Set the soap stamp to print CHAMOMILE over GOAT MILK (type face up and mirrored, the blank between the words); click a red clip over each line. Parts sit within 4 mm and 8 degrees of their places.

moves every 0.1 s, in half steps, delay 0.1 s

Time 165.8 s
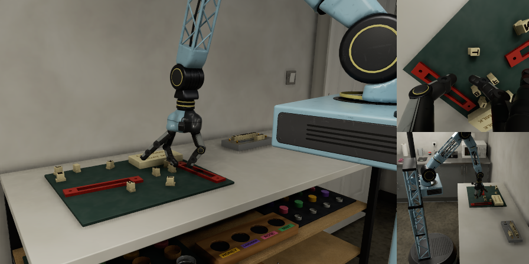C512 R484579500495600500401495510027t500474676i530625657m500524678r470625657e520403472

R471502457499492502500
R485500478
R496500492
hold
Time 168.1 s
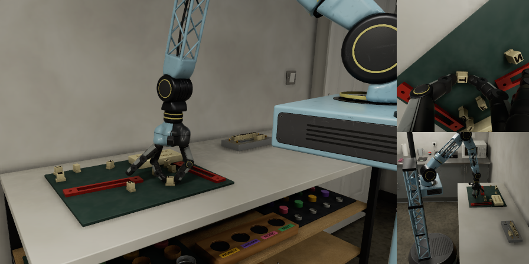C512 R478587492495600500400495505019t500477676i530625657m500519679r470625657e514408472

R500500500t500501500m500497499
Rt500504498i500495504m500493496r500497503
R500500500i500493506m500492496r500493506
R500488500t500506498i500492506m500491497r500492507
R500474500i500492506m500492498r500492506
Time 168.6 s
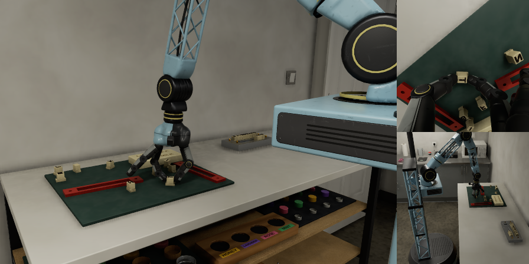C512 R478586492495600500400495505018t500477676i530619661m500518678r470620661e514408472

R500458500i500492506r500493505
R502448501i500492505r500494504
R508452510501502498500i500492505r500493505e524468475
R517464525501506498500i500492505m500491497r500493505e522476488
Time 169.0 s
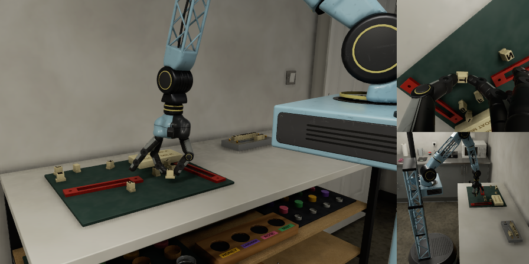C512 R479578492494600500400494505018t500478676i530609668m500518678r470612667e519401468

R530476549500510500500i500492504e527484513
R548482572500512500500i500494503r500498501
R565490594498516499500
R574494606498520499500
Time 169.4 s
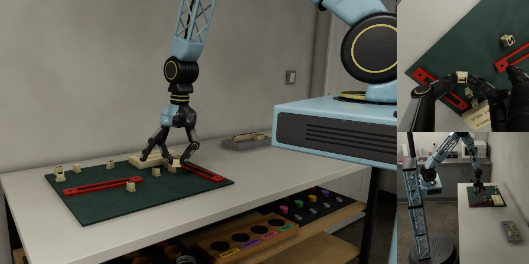C512 R486573504495600501401495512018t500477676i530601673m500518678r470606671e526398474

R577498616500522500500r500498501
R580500618500522500500
R580500615500520500500
R580500615500520500500r500498501
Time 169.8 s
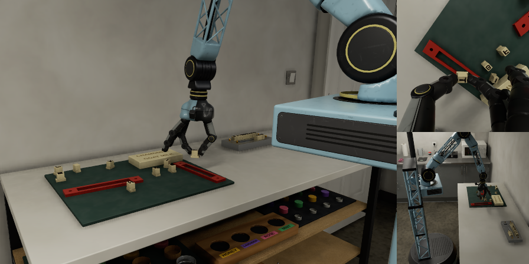C512 R502572528495600501404495528018t500477676i530600673m500518678r470604672e537400488

R580500615503522499500
R580500615503522499500e539520550
R580500615500520500500r500498501e538524551
R580502615500520500500
